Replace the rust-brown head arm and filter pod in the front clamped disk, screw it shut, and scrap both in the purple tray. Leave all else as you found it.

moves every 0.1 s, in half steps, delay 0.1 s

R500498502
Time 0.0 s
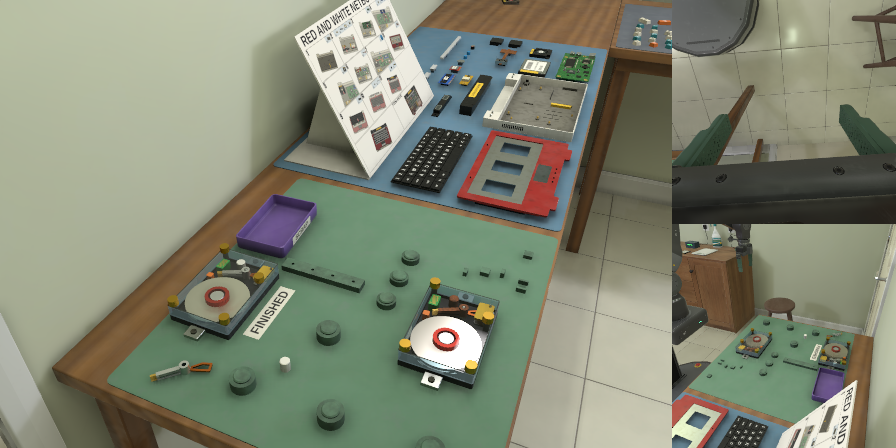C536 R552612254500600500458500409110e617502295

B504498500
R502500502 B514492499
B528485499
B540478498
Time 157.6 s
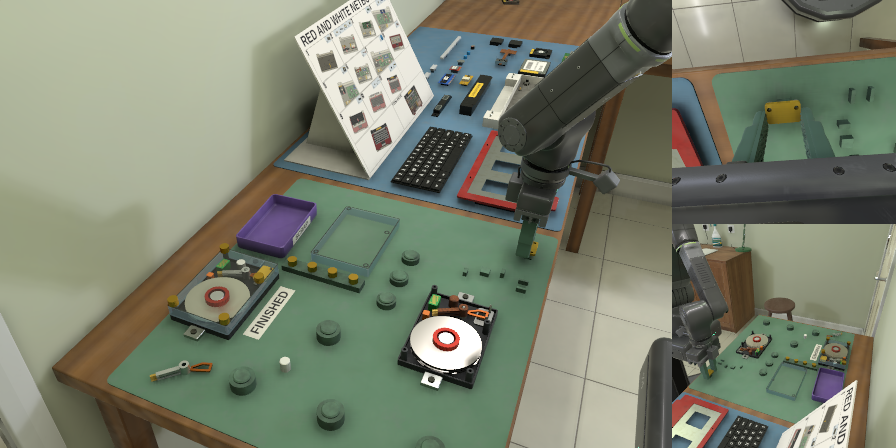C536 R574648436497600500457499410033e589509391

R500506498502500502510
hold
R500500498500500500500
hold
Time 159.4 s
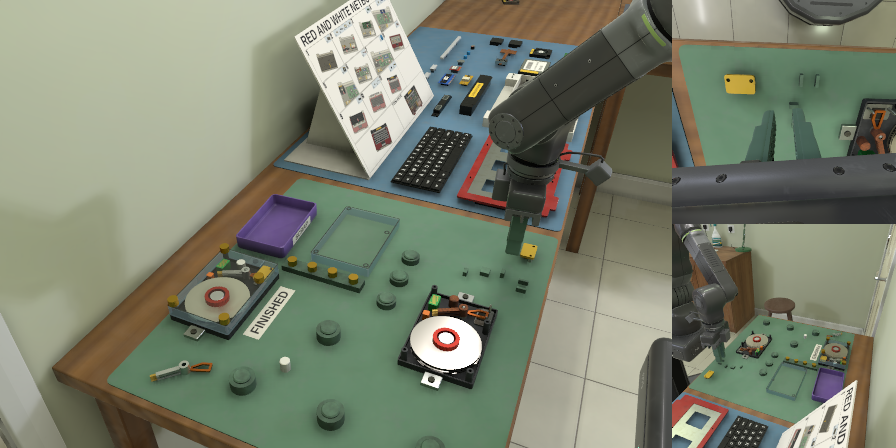C536 R563639423499600501471500404017e590504378

R443500429498480498500
R443506429498480498500
R445512433500480500500
R457520448500482500500
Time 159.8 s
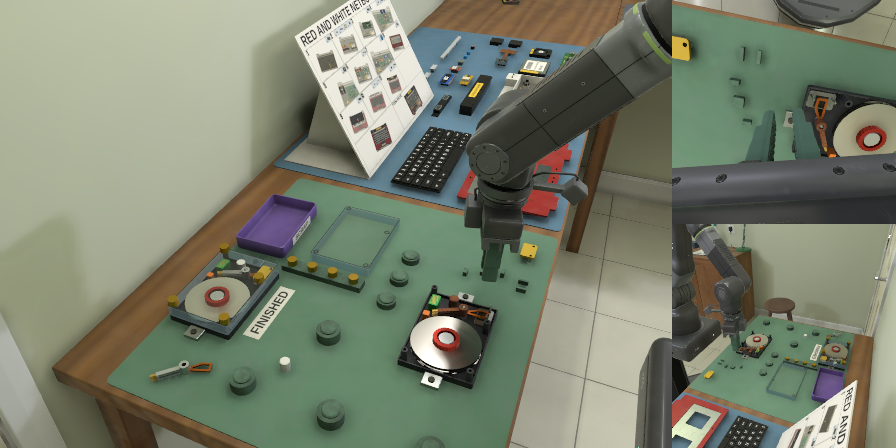C536 R551639408500600500486500401017e586504370

R474524467498486500500
R489516486
R498504496
hold
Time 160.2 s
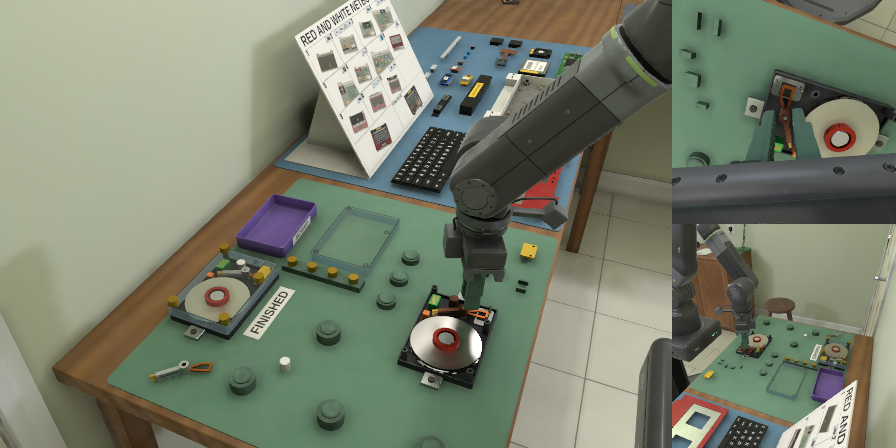C536 R544644401500600500496500400017e579506368

hold
R500508500500502500500
R500516500500504500500
R500518498
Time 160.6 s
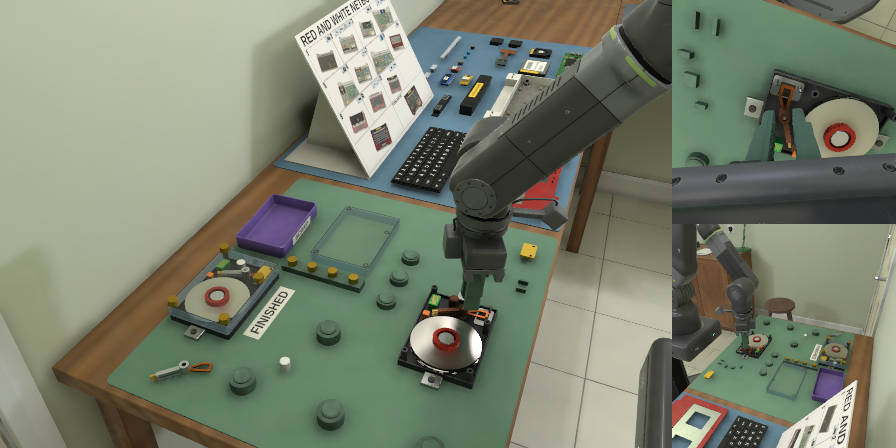C536 R544645401500600500495500400017e578506369

R502516498
R502512500
R500508500500500500483
R500504500502498500500
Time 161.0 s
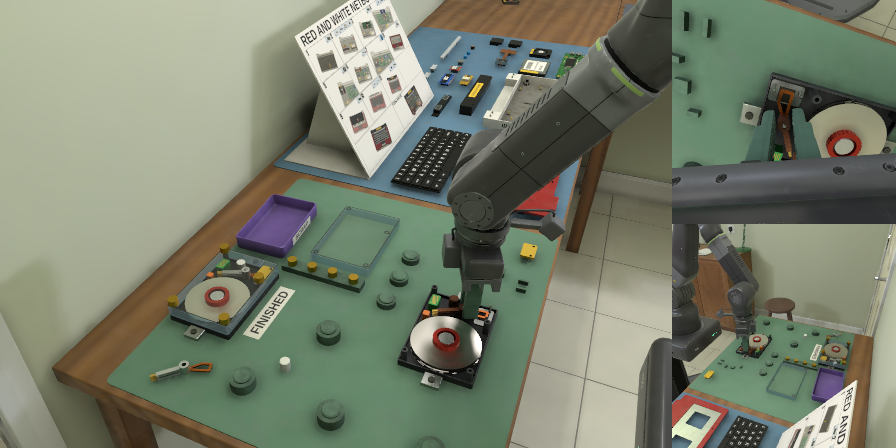C536 R544648401500600500494500400017e575508370

R502502500502496500500
R502500500500496500500
hold
hold
